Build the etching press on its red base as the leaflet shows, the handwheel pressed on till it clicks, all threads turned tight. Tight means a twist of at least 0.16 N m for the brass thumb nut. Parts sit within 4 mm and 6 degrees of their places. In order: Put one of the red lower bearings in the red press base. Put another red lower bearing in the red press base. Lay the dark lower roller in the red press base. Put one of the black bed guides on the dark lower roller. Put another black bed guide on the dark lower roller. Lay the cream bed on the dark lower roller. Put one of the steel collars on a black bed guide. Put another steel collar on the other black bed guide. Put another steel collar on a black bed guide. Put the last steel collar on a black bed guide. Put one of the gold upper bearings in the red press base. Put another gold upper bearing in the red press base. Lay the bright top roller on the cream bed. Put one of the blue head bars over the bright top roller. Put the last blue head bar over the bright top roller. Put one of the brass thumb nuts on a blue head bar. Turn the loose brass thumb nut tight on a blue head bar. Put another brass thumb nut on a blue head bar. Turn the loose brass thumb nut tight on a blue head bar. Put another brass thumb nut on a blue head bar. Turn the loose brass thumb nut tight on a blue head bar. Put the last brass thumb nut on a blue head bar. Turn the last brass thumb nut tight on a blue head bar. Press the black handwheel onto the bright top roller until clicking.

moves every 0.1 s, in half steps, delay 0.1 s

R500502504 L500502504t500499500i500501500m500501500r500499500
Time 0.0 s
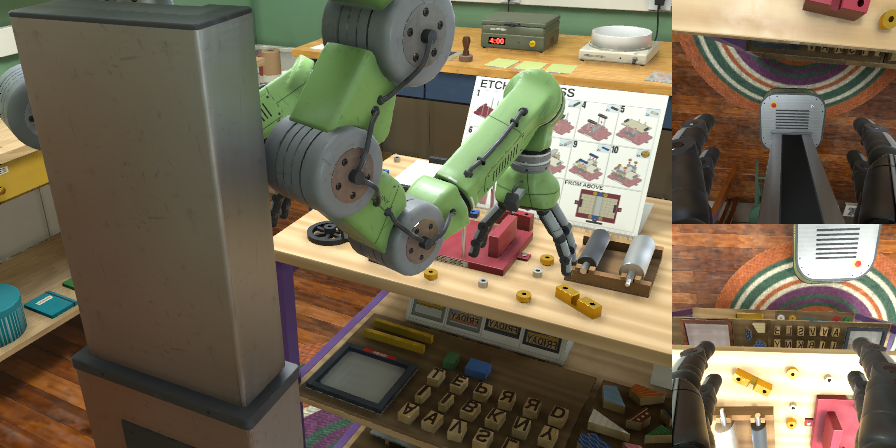C526 R568643508500600500412500548126t518426647i518574647m482574647r482426647e515607463 L484642544500600500588500452126t518574647i518426647m482426647r482574647e423601507

R495510514500492500500t500506500i500494500m500494500r500506500 L498502506500488500500t500494500i500506500m500506500r500494500
R489520535500482500500t500512500i500489500m500489500r500511500e487500489 L495502510500468500500t500488500i500512500m500512500r500488500
R480530556500468500500t500511500i500489500m500489500r500511500e491496493 L487500515500446500500t500489500i500511500m500511500r500489500
R469538576500456500500t500509499i500490499m500490499r500510499e496500498 L481498519500426500500t500491500i500511500m500511500r500489500
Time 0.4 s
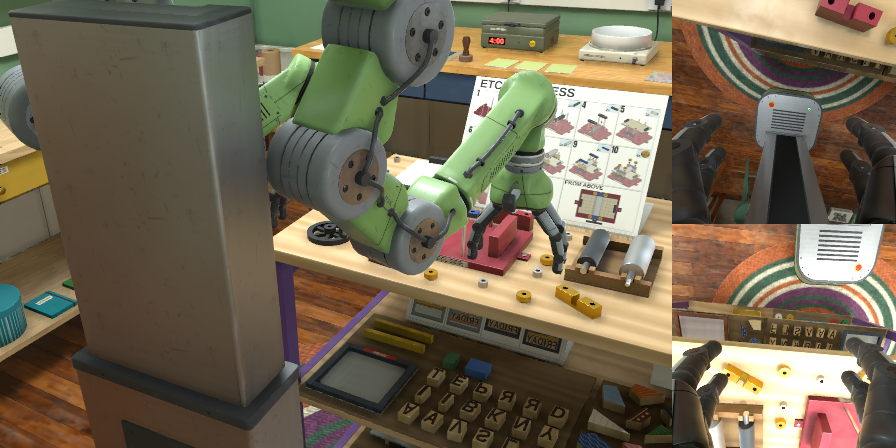C526 R566645512500600500408500539114t518435647i518565647m482565647r482435647e516607464 L482642544500600500594500467113t518565647i518435647m482435647r482565647e423602506

R456546583500444500500t500506500i500489500m500489500r500511500 L478496522498414500500t500494500i500511500m500511500r500489500
R442548582502434500500t500505500i500489500m500489500r500511500 L476496522498408502500t500495500i500511500m500511500r500489500
R425544568502426500500t500505500i500488500m500488500r500512500 L476496522500406502500t500495500i500511500m500511500r500489500
R407538547502418502500t500507500i500489500m500489500r500511500 L476496522500406502500t500493500i500511500m500511500r500489500e480498479
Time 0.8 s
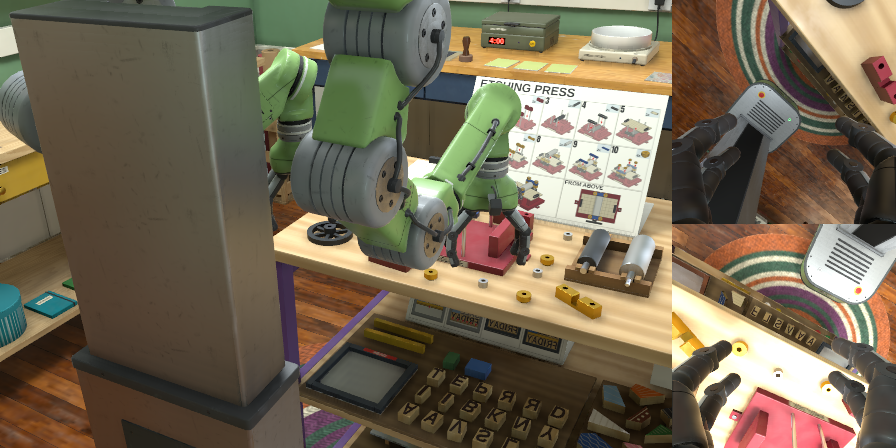C526 R555654529500600499400500496092t518444647i518552647m482552647r482448647e518609469 L477641549500600500595500532092t518556647i518449647m482449647r482551647e423604506

R397528520502416502500t500508500i500489500m500489500r500511500 L476496522500406500500t500492500i500511500m500511500r500489500e480490477
R393518494502420502500t500508500i500488500m500488500r500512500 L476496522500406500500t500492500i500511500m500511500r500488500e480492479
R398510473502430502500t500509500i500488500m500488500r500512500 L476496522500406502500t500491500i500512500m500512500r500488500e482494479
R409504463500440502500t500509500i500495500m500495500r500505500e486494439 L476496522500406502500t500491500i500506500m500506500r500494500e484492479
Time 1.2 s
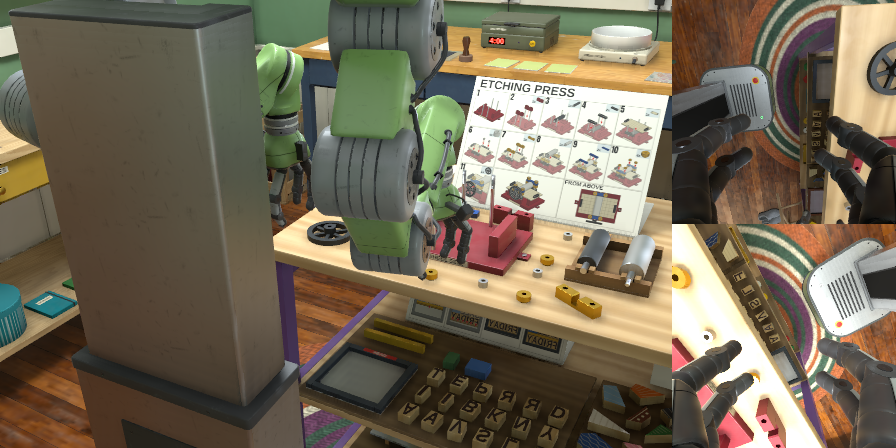C526 R536658532500600499416500446072t518452647i518540647m482540647r482460647e514610464 L472639552501600500559499581072t518548647i518460647m482460647r482540647e422604505

R429502465500452502500t500509500i500495500m500495500r500505500 L478498522500406502500t500492500i500505500m500505500r500495500e484494479
R450502474500466502500t500511500 L478498524498406500500t500489500i500504500m500504500r500496500e486494479
R471500486500480502500t500504499i500490498m500490498r500510498e501494458 L478496524500406500500t500496499i500508498m500508498r500492498e486488477
R490502497t500516496i500474492m500474492r500526492 L478496524500406502500t500484496i500526492m500526492r500474492e486490477
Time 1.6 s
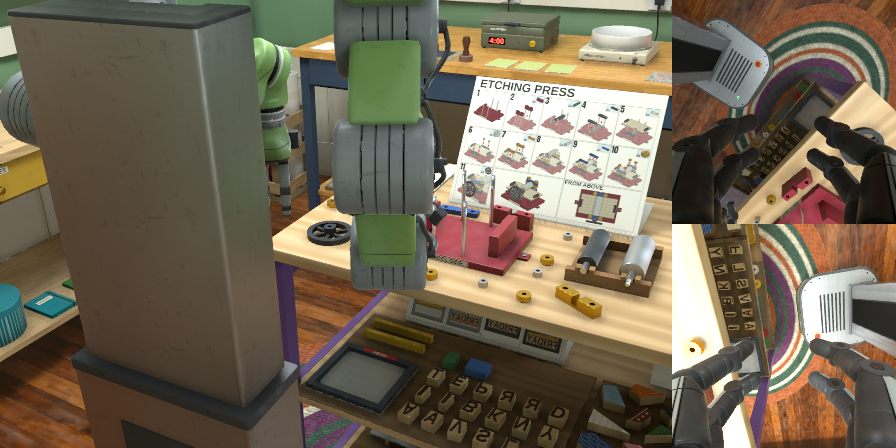C526 R519658525500600500441500419052t518464647i518532647m482532647r482468647e513609453 L466638557500600500491500600052t518536647i518468647m482468647r482532647e423603504

Rt500501500i500499500m500499500r500501500 L478496522500408502500t500496500i500500501m500500501r500501500e488492477
Rt500500501i500509502m500509502r500491502e500498476 L478496522500414500500t500489498i500508498m500508498r500492498e488490477
L481498517500430500500t500504501i500487503m500487503r500513503
L487500513500448502500t500504501
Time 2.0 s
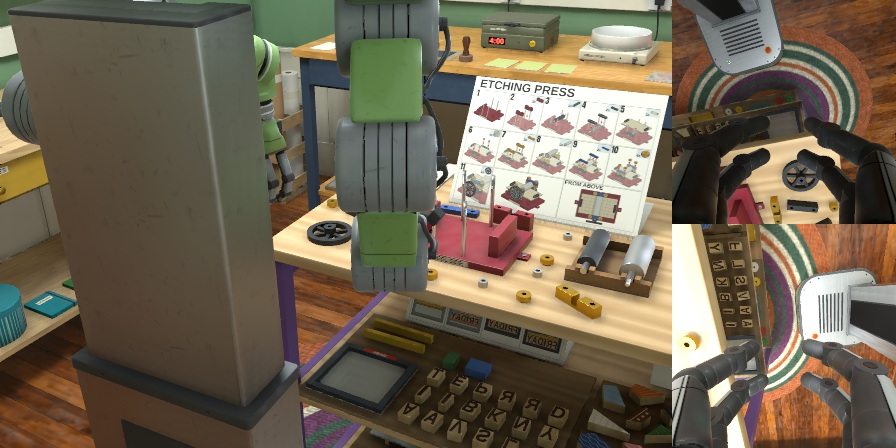C526 R518658524500600500444500417038t518470646i518524645m482524645r482476645e513610453 L461636561501600500430500571031t518526646i518479645m482479645r482521645e424601504

L495502510500470502500r500509502
L498504506500488500500
hold
hold
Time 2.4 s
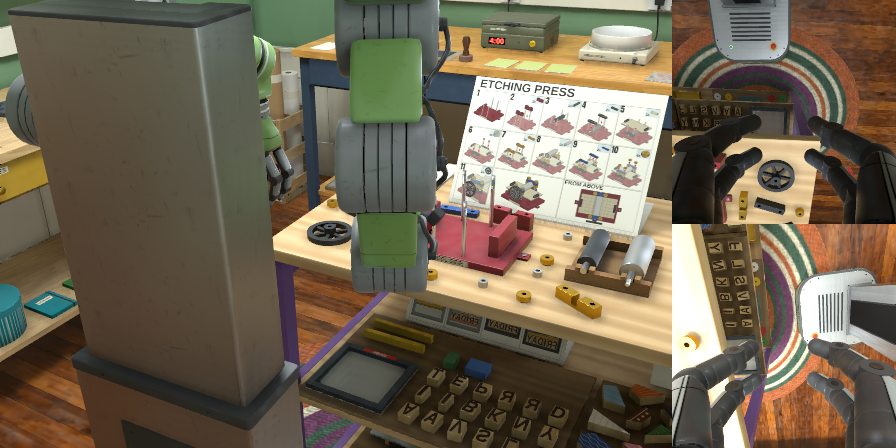C526 R518658524500600500444500417046t518469646i518531646m482531646r482469646e513610453 L459636562500600500414500551043t518530646i518470646m482470646r482529646e424602504

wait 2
R502504504 L504504504
R502506506 L504506506
L505506508
hold
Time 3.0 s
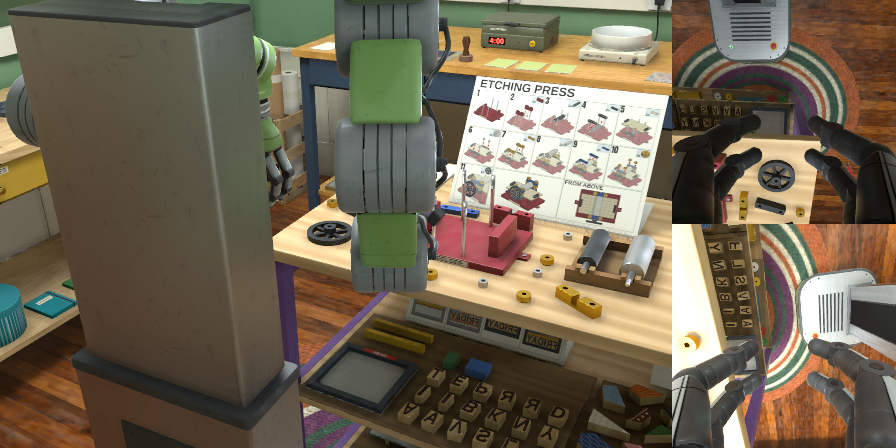C526 R518658525500600500444500417046t518469646i518531646m482531646r482469646e513610453 L459636562500600500414500551044t518530646i518470646m482470646r482529646e424602504

R500504504
hold
hold
B504504499
B513513497
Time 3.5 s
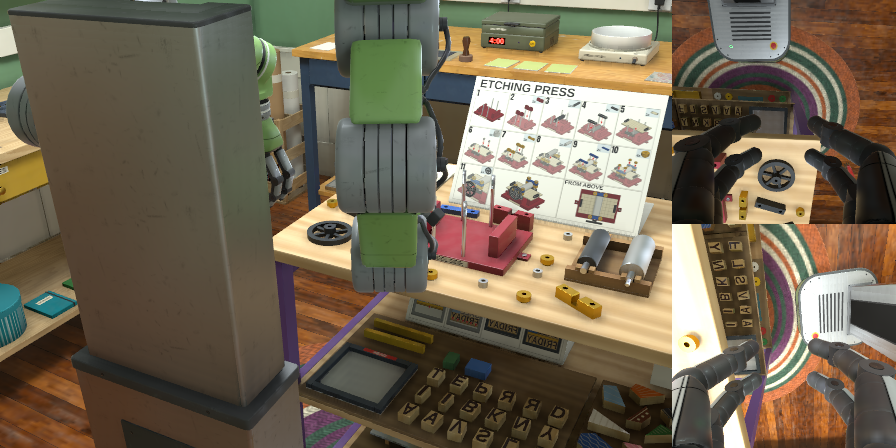C526 R518658525500600500444500417046t518469646i518531646m482531646r482469646e513610453 L459636563500600500414500551044t518530646i518470646m482470646r482529646e424602505

B524524494
B533533492
B539538490
B542541490
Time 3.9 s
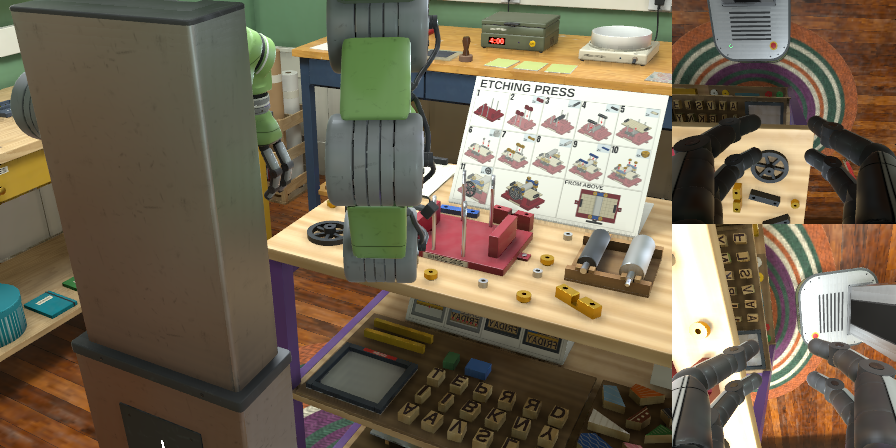C526 R516658535499600501442500418046t518469646i518531646m482531646r482469646e509610465 L458635574500600501415500552044t518530646i518470646m482470646r482529646e422602518

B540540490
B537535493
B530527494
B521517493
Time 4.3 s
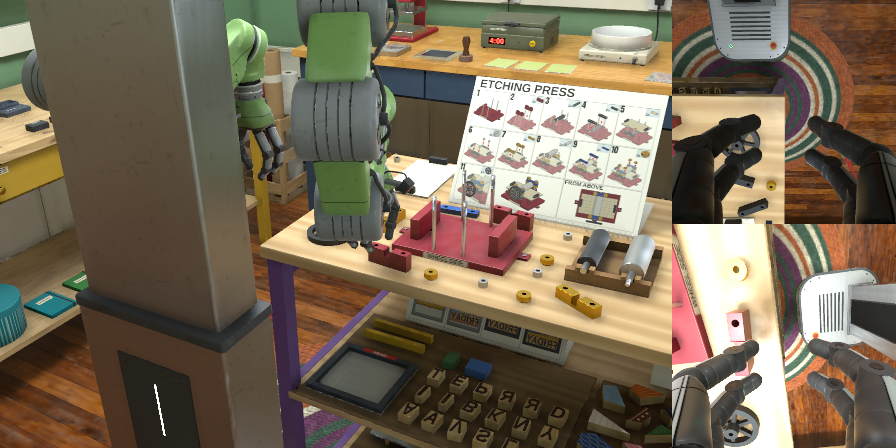C526 R509658561500600499440499420046t518469646i518531646m482531646r482469646e502610484 L452637602501600499416501555044t518530646i518470646m482470646r482529646e415602540

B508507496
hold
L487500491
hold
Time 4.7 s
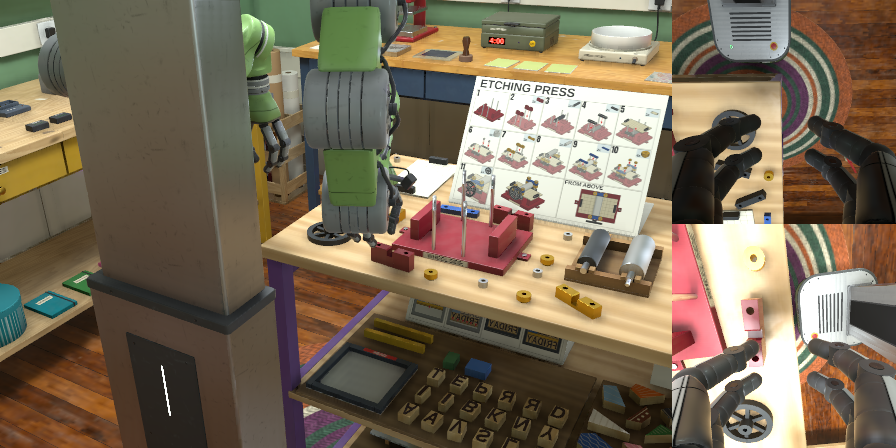C526 R511659564499600500439499421046t518469646i518531646m482531646r482469646e501610489 L455636606500600500417500556044t518530646i518470646m482470646r482529646e413602546

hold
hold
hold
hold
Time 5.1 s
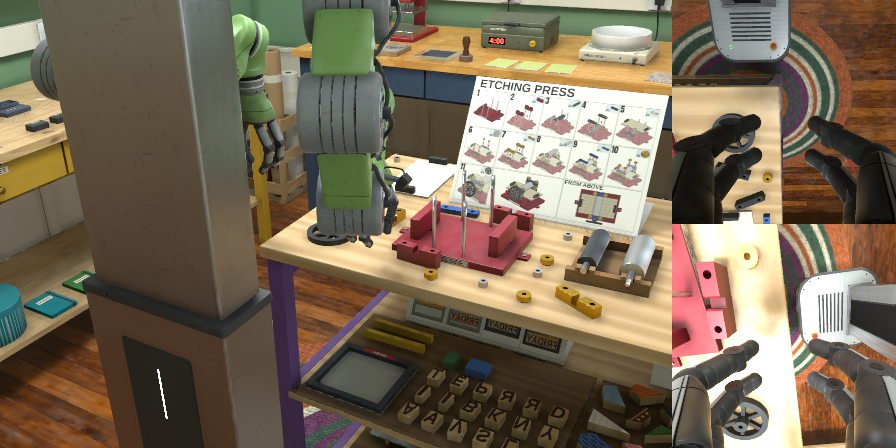C526 R509658564500600500439500421046t518469646i518531646m482531646r482469646e501610489 L453636605500600500417500556044t518530646i518470646m482470646r482529646e413602546

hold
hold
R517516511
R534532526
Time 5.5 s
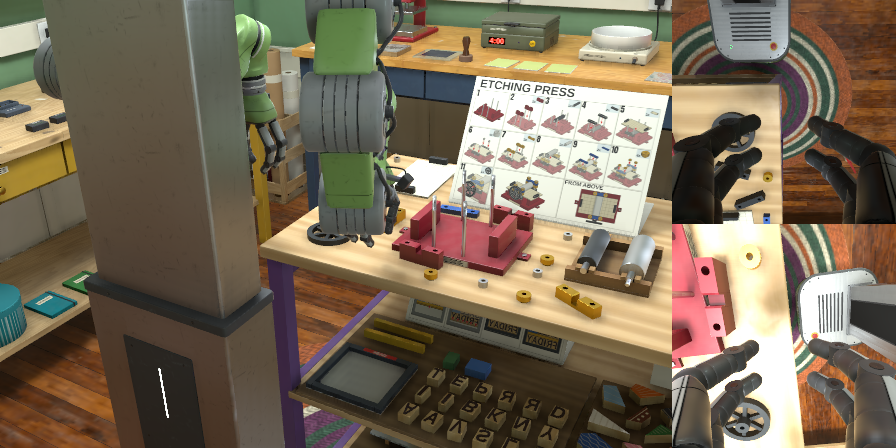C526 R510658564500600500439500421046t518469646i518531646m482531646r482469646e501610489 L453636605500600500417500556044t518530646i518470646m482470646r482529646e413602546

R540534529
R536530525
R521518515502500498500
hold
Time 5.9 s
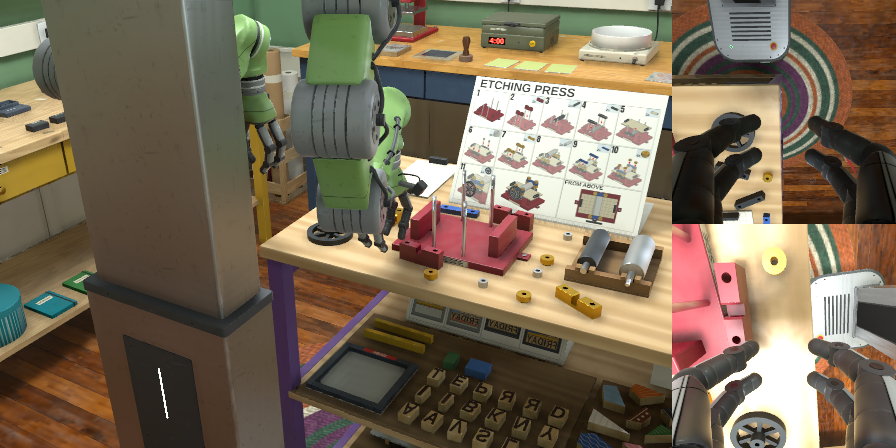C526 R518665570499600499439499421046t518469646i518531646m482531646r482469646e501612495 L453636605500600500417500556044t518530646i518470646m482470646r482529646e413602546

hold
hold
hold
hold
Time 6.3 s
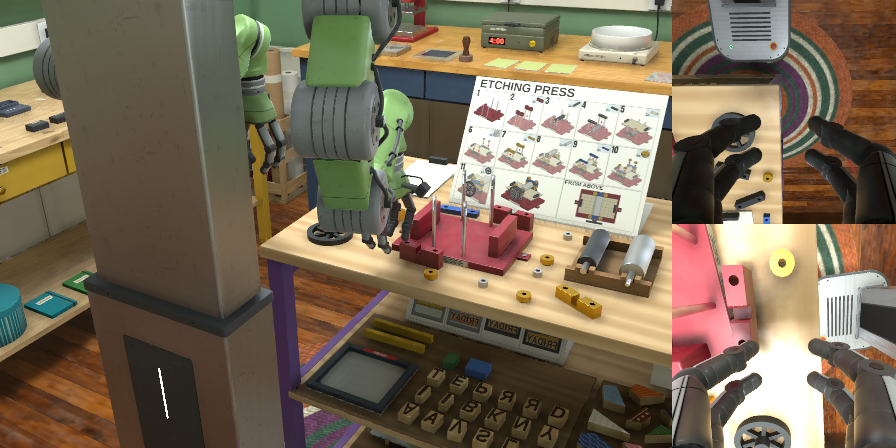C526 R518665570500600500439500421046t518469646i518531646m482531646r482469646e501612496 L453636605500600500417500556044t518530646i518470646m482470646r482529646e413602546

R498502498
R498502496
hold
hold
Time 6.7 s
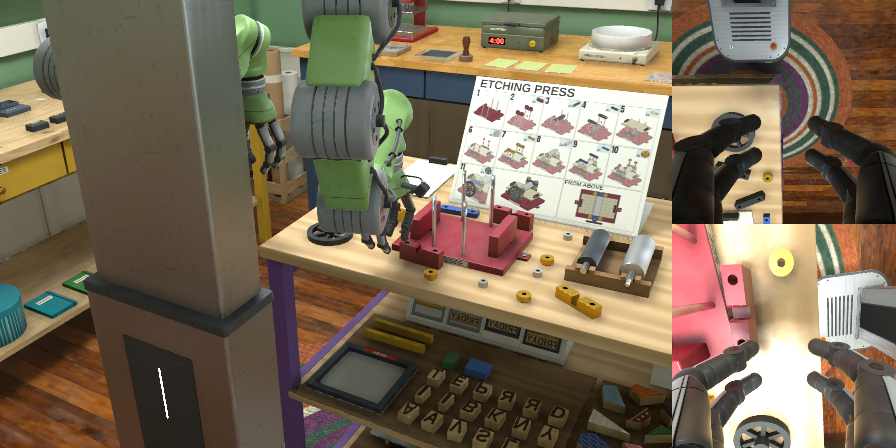C526 R518665570500600500439500421046t518469646i518531646m482531646r482469646e501612495 L453636605500600500417500556044t518530646i518470646m482470646r482529646e413602546

hold
R504482500500522502500
R510462499500546502500
R514446499500570502500
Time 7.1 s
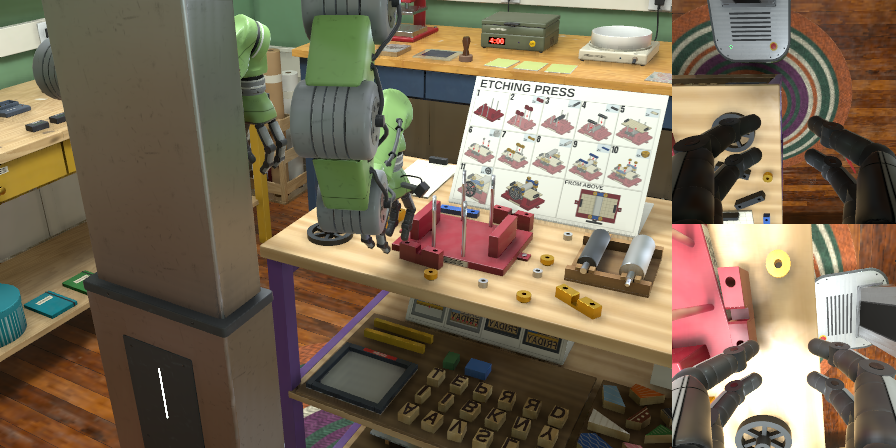C526 R518665570500600500438500422046t518469646i518531646m482531646r482469646e501612495 L453636605500600500417500556044t518530646i518470646m482470646r482529646e413602546

R516438499500586504500
R520436499502594504500
R520442501502598504500e503482514
R520454501502600504500
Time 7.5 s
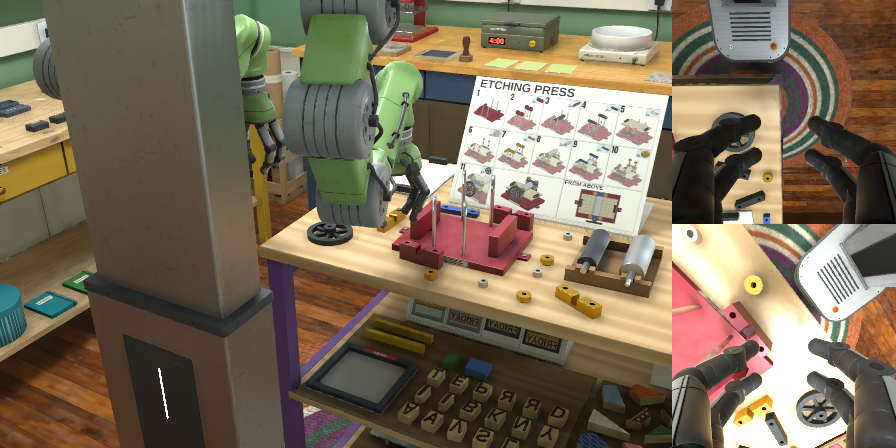C526 R522650570498600503403499475046t518469646i518531646m482531646r482469646e501610498 L453636605500600500417500556044t518530646i518470646m482470646r482529646e413602546

R520462499502600502500
R520472499502600502500
R520482499502600502500
R520490501504600500500
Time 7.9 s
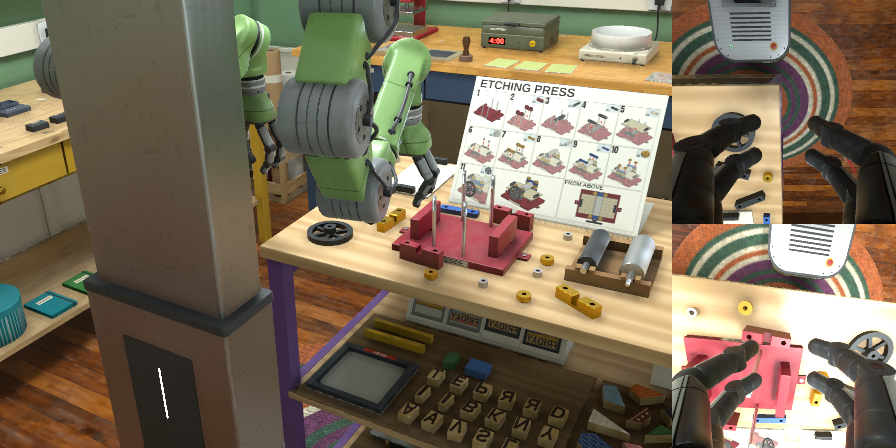C526 R527641570499600506413496548046t518469646i518531646m482531646r482469646e502609500 L453636605500600500417500556044t518530646i518470646m482470646r482529646e413602546

R520496501504600500500
R520500499504600498500
R518502499502600498500
R518500499502598498500
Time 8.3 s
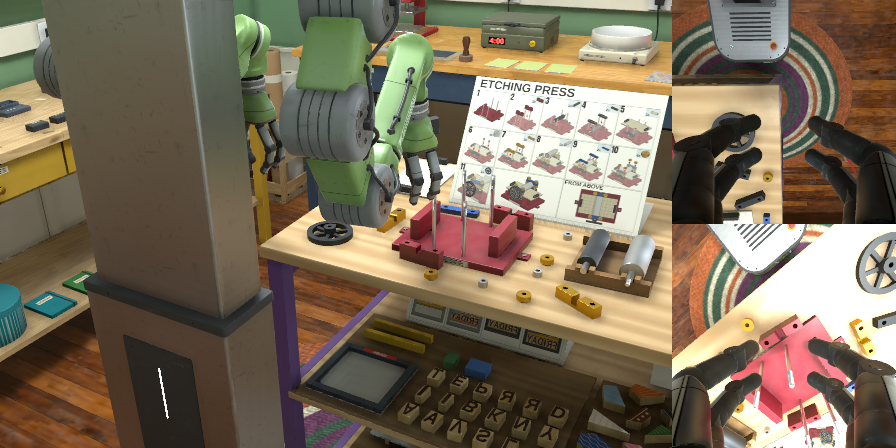C526 R531639570505600508470494595046t518469646i518531646m482531646r482469646e502612501 L453636605500600500417500556044t518530646i518470646m482470646r482529646e413602546

R518500501504598496500
R518506501502592496500
R514518501502580496500
R508548499502548498500
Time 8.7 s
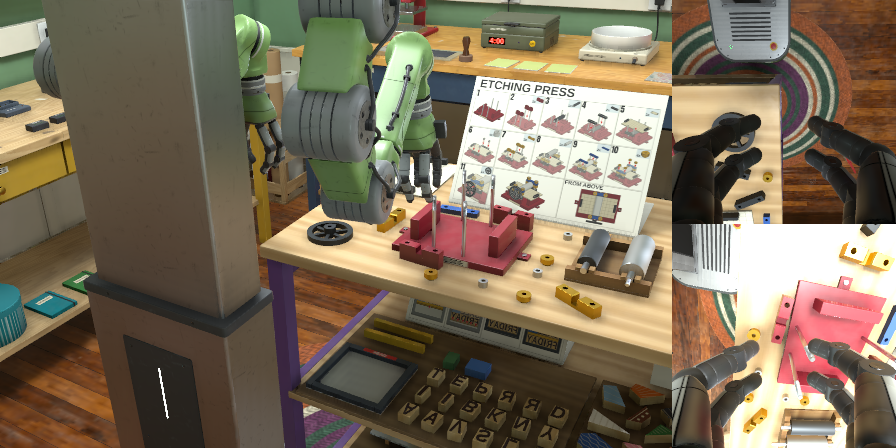C526 R535639570511599504533493594046t518469646i518531646m482531646r482469646e503611504 L453636605500600500417500556044t518530646i518470646m482470646r482529646e413602546

R502578498500516498500
R500590498500502500500
R500588500
R500576498
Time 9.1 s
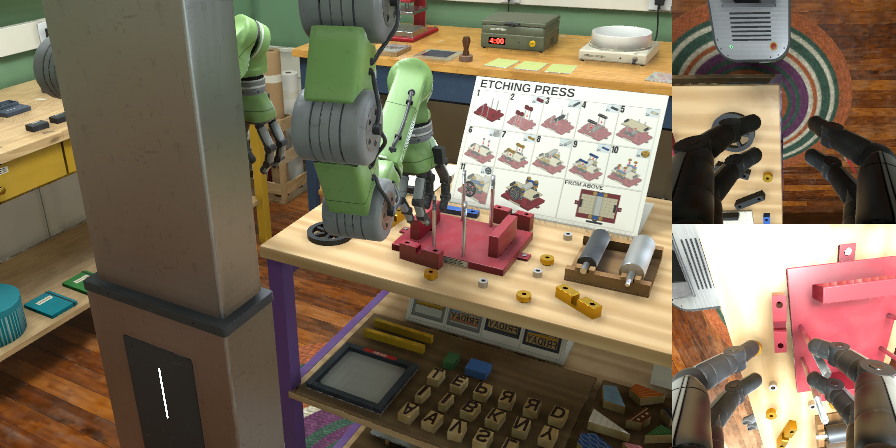C526 R537653570512599500559493580046t518469646i518531646m482531646r482469646e503620503 L453636605500600500417500556044t518530646i518470646m482470646r482529646e413602546

R498558496
R498532496
hold
hold
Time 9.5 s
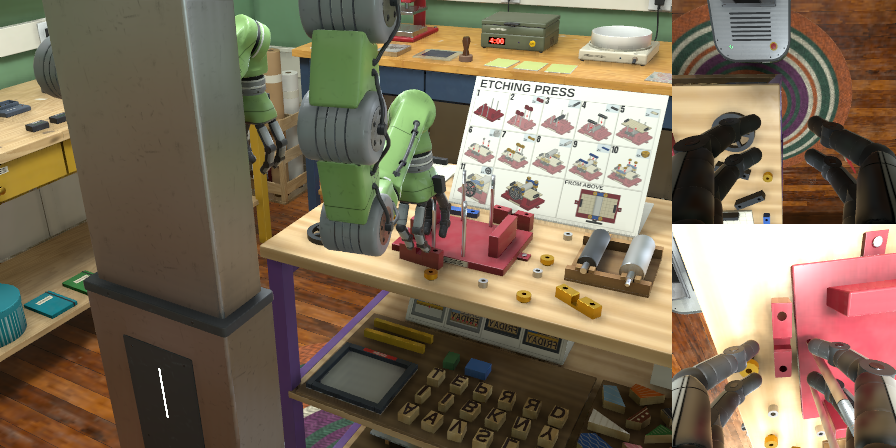C526 R537666570512599500559493580046t518469646i518531646m482531646r482469646e502624501 L453636605500600500417500556044t518530646i518470646m482470646r482529646e413602546

hold
hold
R500502500
R498502500500500498500
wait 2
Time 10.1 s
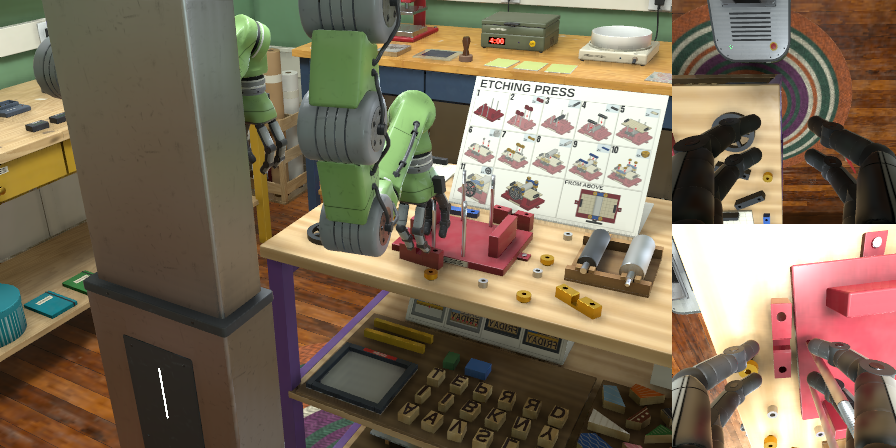C526 R537666570513599500559492580046t518469646i518531646m482531646r482469646e502624500 L453636605500600500417500556044t518530646i518470646m482470646r482529646e413602546

hold
R500510498t500505500i500495500m500495500r500505500
R500518500
R498524500t500505500i500495500m500495500r500505500
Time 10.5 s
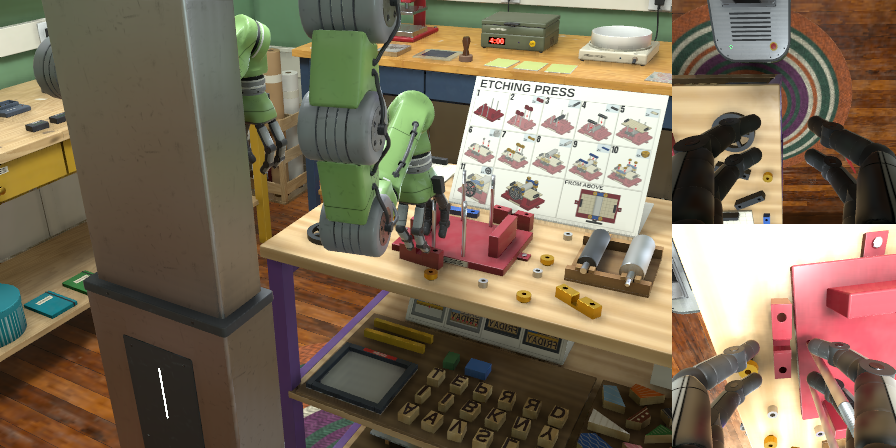C526 R537666570513599500559492580044t518471646i518530646m482530646r482470646e502624500 L453636605500600500417500556044t518530646i518470646m482470646r482529646e413602546

R498526500t500505500i500495500m500495500r500505500
R500524498t500505500i500495500m500495500r500505500
R500516498t500505500i500495500m500495500r500504500
R498510498t500505500i500495500m500495500r500505500
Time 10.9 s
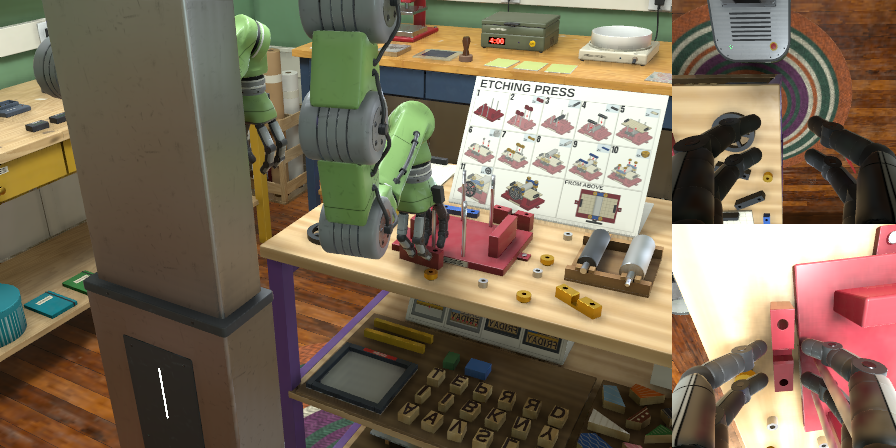C526 R537671570513599500559492580032t518477646i518524646m482524646r482476646e502624500 L453636605500600500417500556044t518530646i518470646m482470646r482529646e413602546

R498506498500500502500t500504500i500495500m500495500r500504500
Rt500504500i500495500m500495500r500504500
Rt500504500i500495500m500495500r500504500
Rt500505500i500495500m500495500r500504500
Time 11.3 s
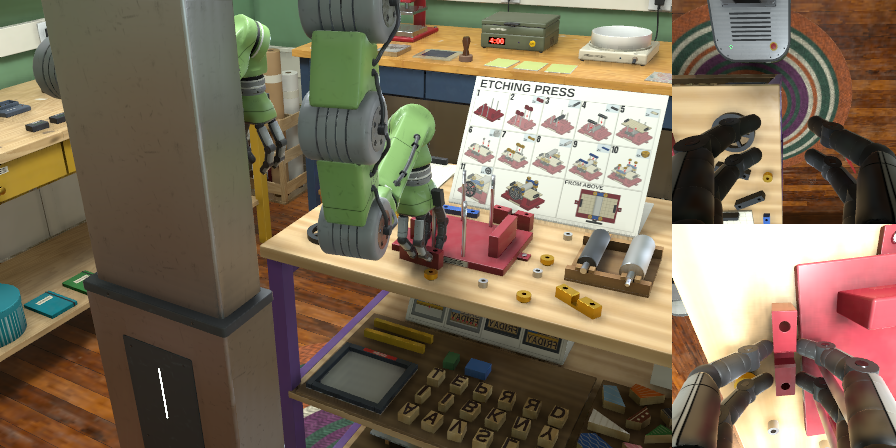C526 R536672570513599501559492580019t518483646i518518647m482518646r482481646e501624499 L453636605500600500417500556044t518530646i518470646m482470646r482529646e413602546

R500504500500500500500t500499500i500501500m500501500r500505500
Rt500507497i500490496m500490496r500509497
Rt500520490i500471486m500472486r500527487
Rt500531482i500457472m500457472r500540473
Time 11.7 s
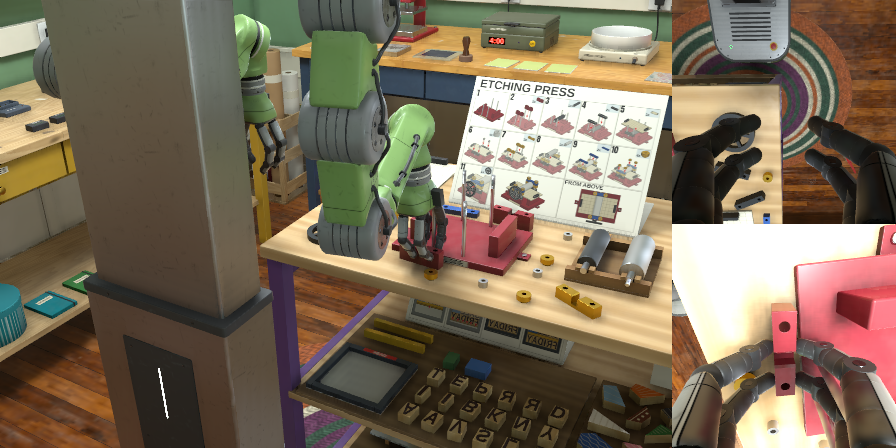C526 R536672570513599501559491580018t518483647i518517647m482517647r482484647e501624499 L453636605500600500417500556044t518530646i518470646m482470646r482529646e413602546

Rt500534479i500455467m500455467r500544468
R500502498i500456469m500456469
Rt500533480i500456469r500543470
hold
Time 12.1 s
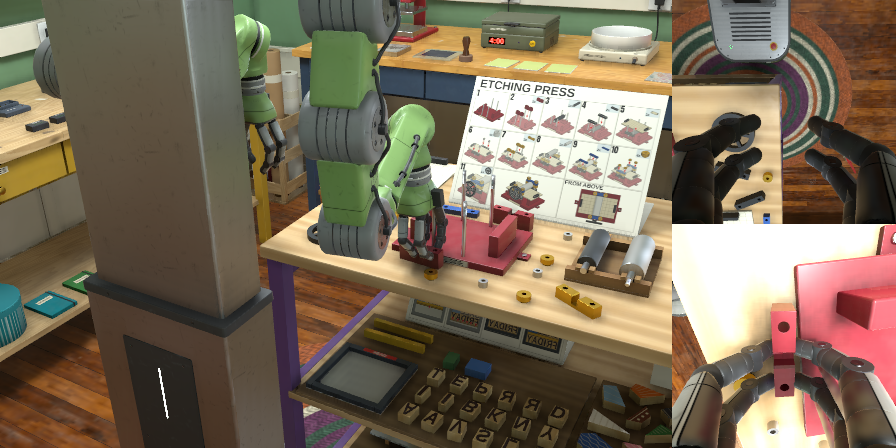C526 R536672570513599501559491580013t518486646i518515646m482514645r482485646e501624499 L453636605500600500417500556044t518530646i518470646m482470646r482529646e413602546

hold
R500496500
R502488500498500500500
R502466500
R500446500
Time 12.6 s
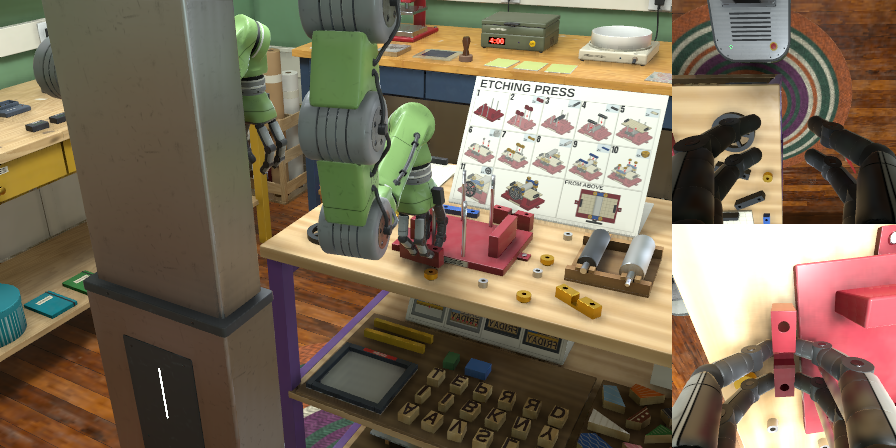C526 R537671570513599501559492580013t518486646i518515646m482514645r482485646e501624499 L453636605500600500417500556044t518530646i518470646m482470646r482529646e413602546

R498428500
R498418500
R498414498
R502414500
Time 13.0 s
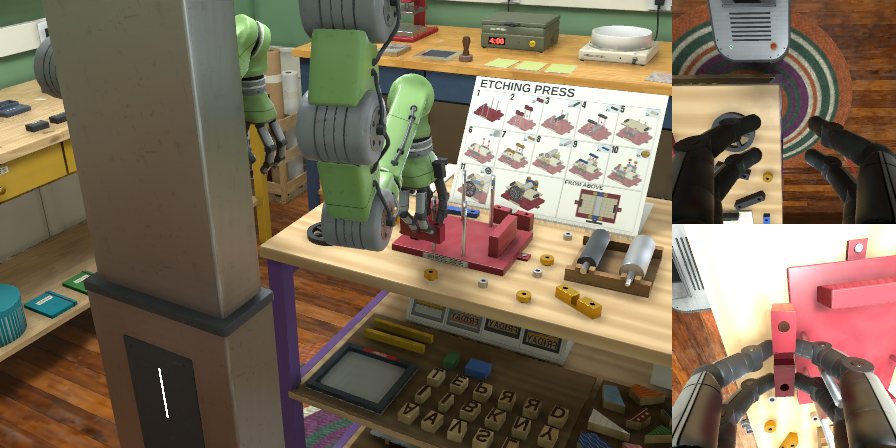C526 R537658570513599500559492580013t518486646i518515646m482514645r482485646e503622503 L454636605500600500417500556044t518530646i518470646m482470646r482529646e413602546

R516410503
R533410512498498500500
R557438542500496500500
R576472577500494500500
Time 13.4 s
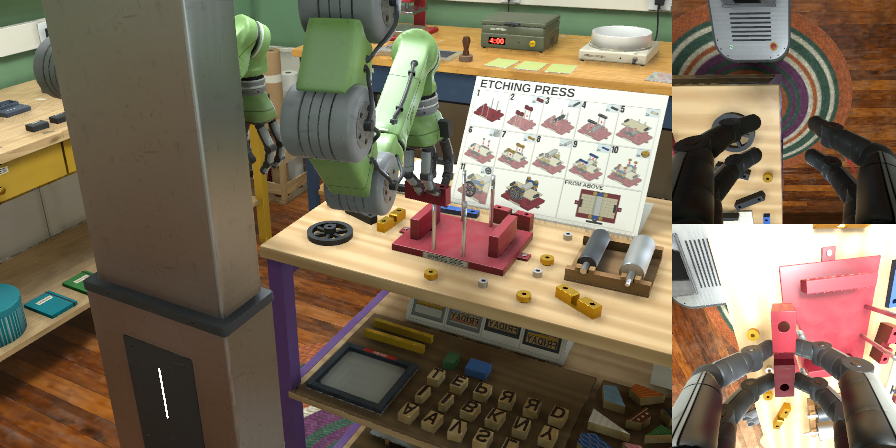C526 R539639571512599500559493580013t518486646i518515646m482514645r482485646e505607507 L453636605500600500417500556044t518530646i518470646m482470646r482529646e413602546

R585492596500494500500
R586498600502494498500
R581498596504492498500
R573498587504492498500
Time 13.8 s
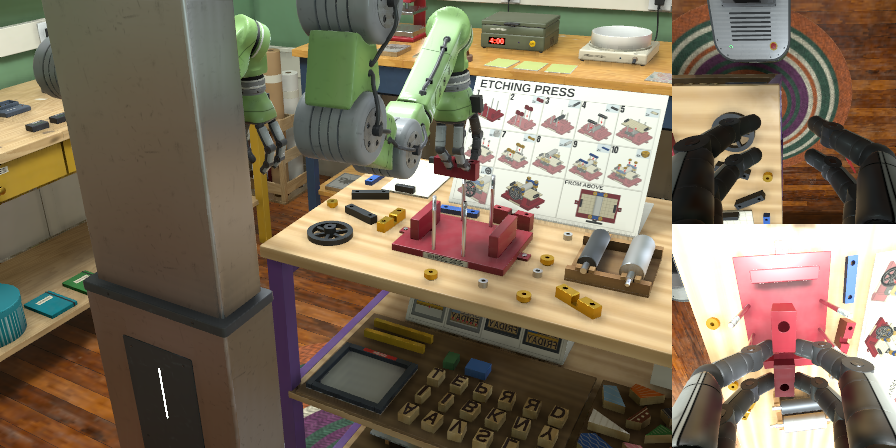C526 R558633589512599499555494583013t518486646i518515646m482514645r482485646e517602528 L454636605500600500417500556044t518530646i518470646m482470646r482529646e413602546

R551508560
R529518534
R511516513
R502504504504498498500
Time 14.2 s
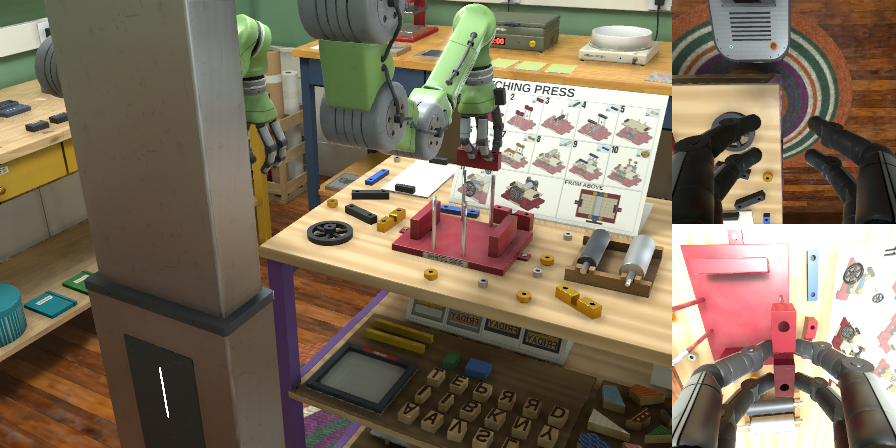C526 R570636603512599499552494585013t518486646i518515646m482514645r482485646e526601541 L454636606500600500417500556044t518530646i518470646m482470646r482529646e413602545

R498500500
hold
hold
R498504500500500502500
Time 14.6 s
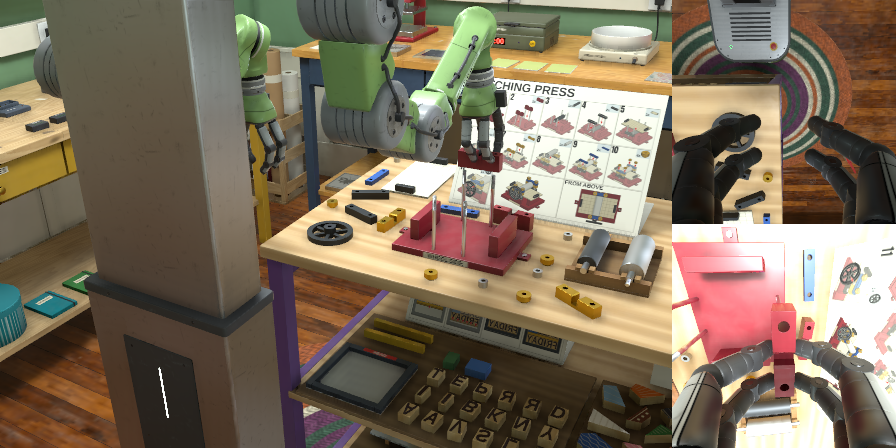C526 R570636604513599501552493585013t518486646i518515646m482514645r482485646e526602541 L453636605500600500417500556044t518530646i518470646m482470646r482529646e413602546

R496508500500498504500
R496512498
R498512498
R498512498r500544469
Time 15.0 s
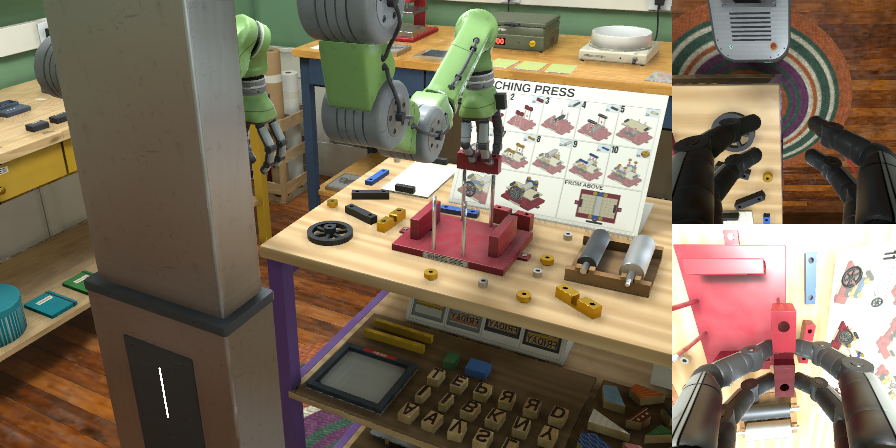C526 R570638604511599501551494586013t518486646i518515646m482514645r482485646e526602541 L454636605500600500417500556044t518530646i518470646m482470646r482529646e413602546

R500510498500500500500
R500514498
R500500500500500500500
R500500498
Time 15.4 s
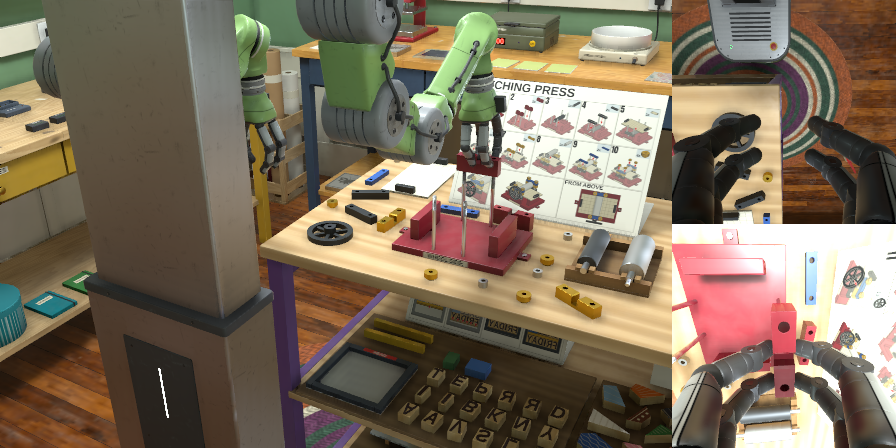C526 R570639604511599501551493586013t518486646i518515646m482514645r482486645e526603541 L453636605500600500417500556044t518530646i518470646m482470646r482529646e413602546

hold
hold
hold
hold
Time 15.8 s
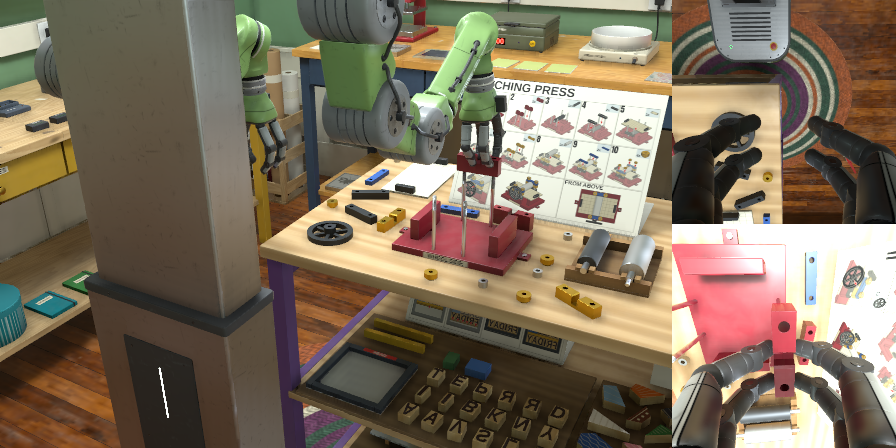C526 R570639604511599501551494586013t518486646i518515646m482514645r482485645e526603541 L454636606500600500417500556044t518530646i518470646m482470646r482529646e413602546

R498492498500500500500
R498486500
R498490500
hold
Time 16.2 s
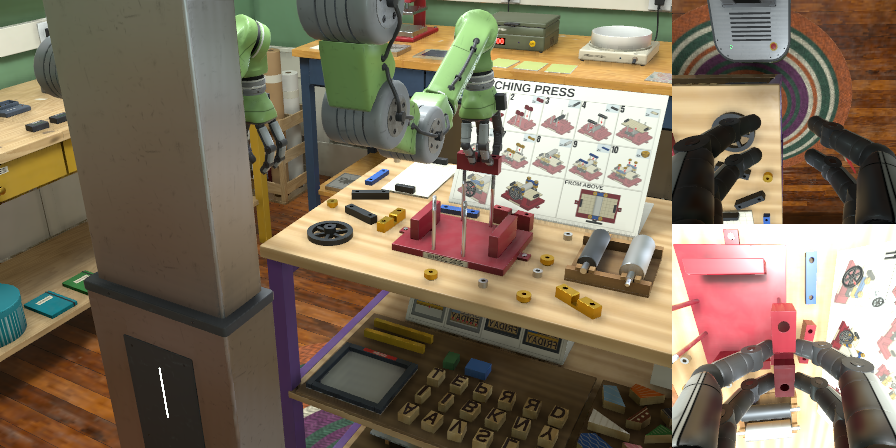C526 R570637604511599501551494586013t518486646i518515646m482514645r482486645e526602541 L454636605500600500417500556044t518530646i518470646m482470646r482529646e413602546

hold
R500500498
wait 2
R500500498
R500498496
hold
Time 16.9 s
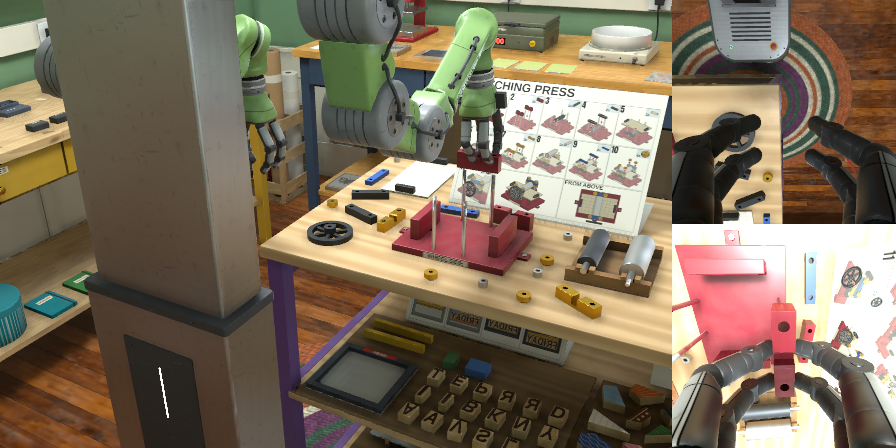C526 R570637604511599501551494586013t518486646i518515646m482514645r482486645e526602541 L454636605500600500417500556044t518530646i518470646m482470646r482529646e413602546

hold
hold
R498504498
R498508498
R500510498498502500500
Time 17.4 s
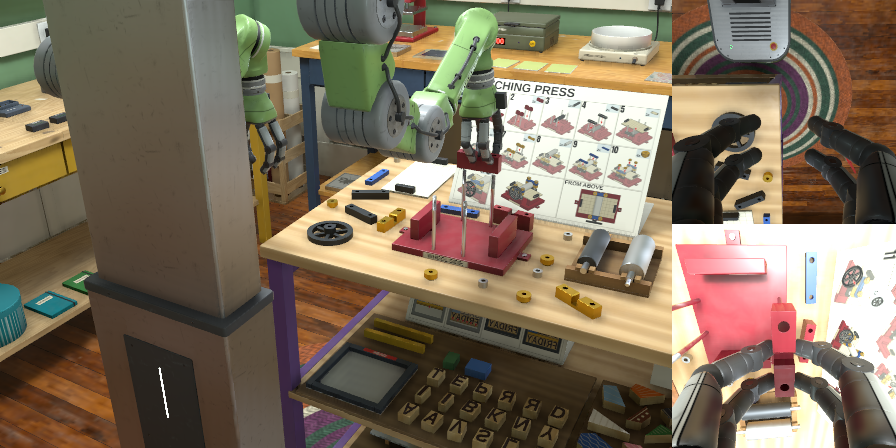C526 R570637604511599501551494586013t518486646i518515646m482514645r482486645e526602541 L454636605500600500417500556044t518530646i518470646m482470646r482529646e413602546

R500510498
R498512498500500502500
R498512498
R500510498
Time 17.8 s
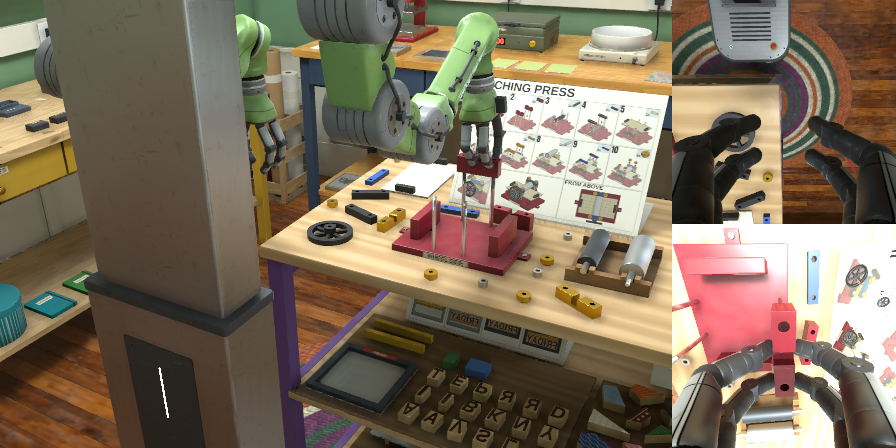C526 R570639604510600500552495586013t518486646i518515646m482514645r482486645e526603541 L454636605500600500417500556044t518530646i518470646m482470646r482529646e413602546

R500510498
R498510498
R498512500
R498512500
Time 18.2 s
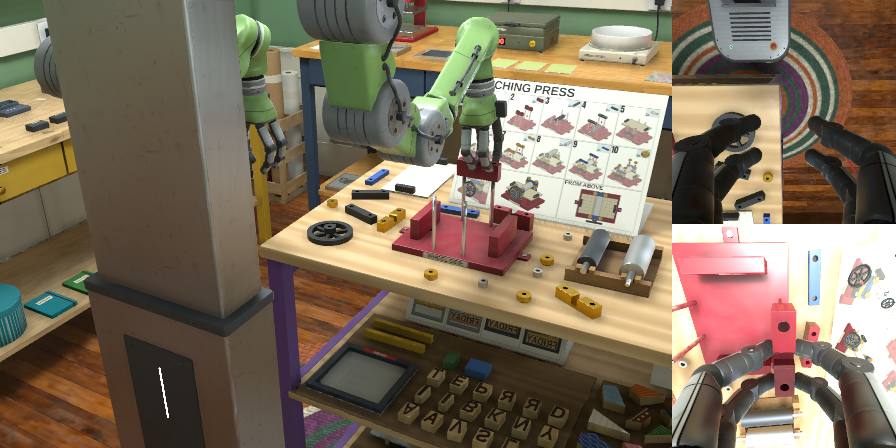C526 R570642604510600500552495586013t518486646i518515646m482514645r482486645e526604541 L454636605500600500417500556044t518530646i518470646m482470646r482529646e413602546

R500510498
R500510498
R498512498
R498510498
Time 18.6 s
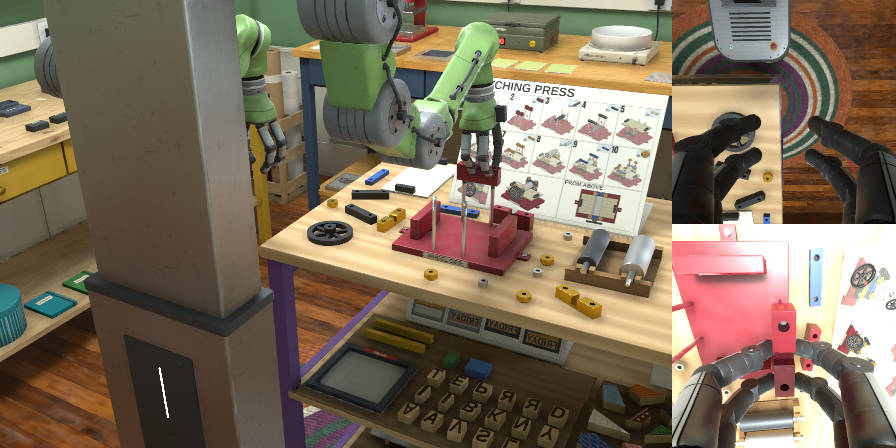C526 R570644604510600500552495586013t518486646i518515646m482514645r482486645e526605541 L454636605500600500417500556044t518530646i518470646m482470646r482529646e413602546

R498510498m500457471
R500510498
R500512498
R500512498
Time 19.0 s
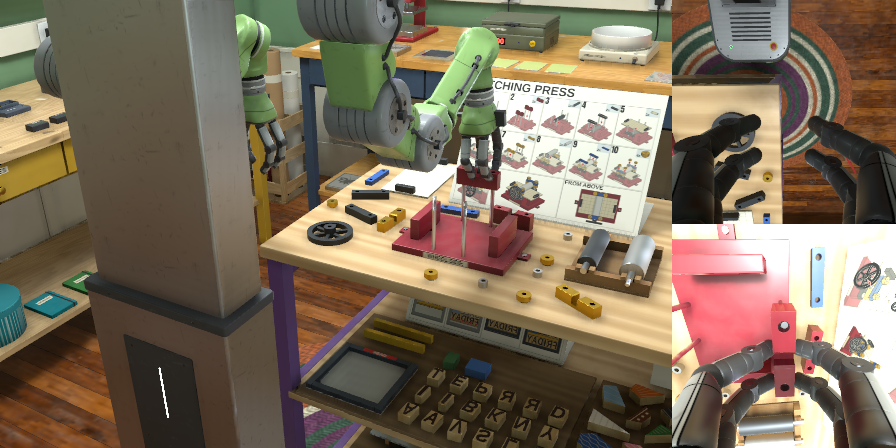C526 R570646604510600500552495586013t518486646i518515646m482514645r482486645e525606540 L454636605500600500417500556044t518530646i518470646m482470646r482529646e413602546

R498510498
R498508498
hold
hold
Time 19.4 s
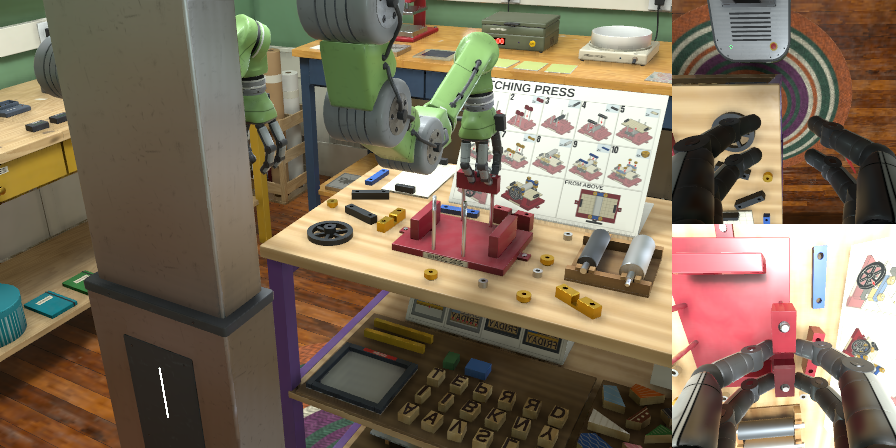C526 R570648604510600500552495586013t518486646i518515646m482515645r482486645e525607540 L454636605500600500417500556044t518530646i518470646m482470646r482529646e413602546

hold
R500518498
R500538498
R498548498
R498550498
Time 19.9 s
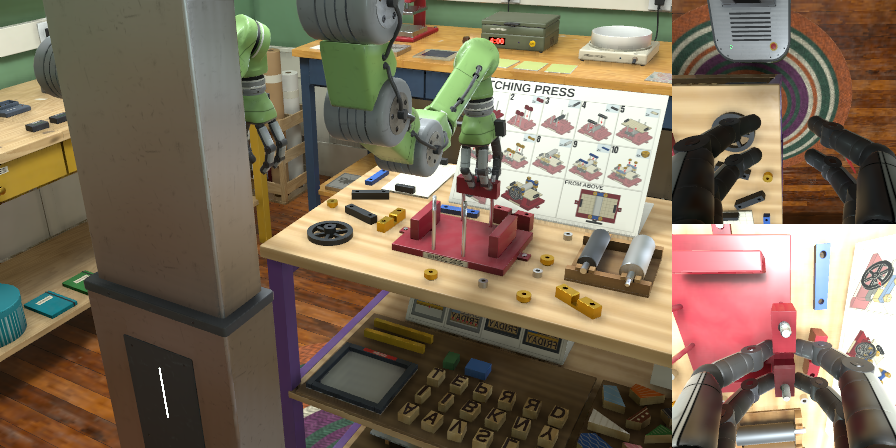C526 R570651604510600500552495586013t518486646i518515646m482515645r482486645e525608539 L453636605500600500417500556044t518530646i518470646m482470646r482529646e413602546

R498550498
R498548498
R498546498
R498540498
